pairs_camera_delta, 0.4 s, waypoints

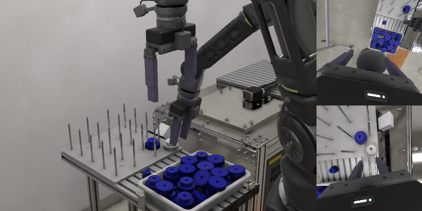R 67 107 1416, -15 85 51, 62 -32 72, 46. L 32 -38 987, 3 92 38, 72 -29 64, 110. Camera 714, -2 -92 -39

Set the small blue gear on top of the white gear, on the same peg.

R: position x=-93 y=+49 z=-122 rotation rx=-0.1 ry=+0.1 rz=-0.2 | L: position x=-1 y=+0 z=+0 rotation rx=+0.1 ry=+0.0 rz=+0.1
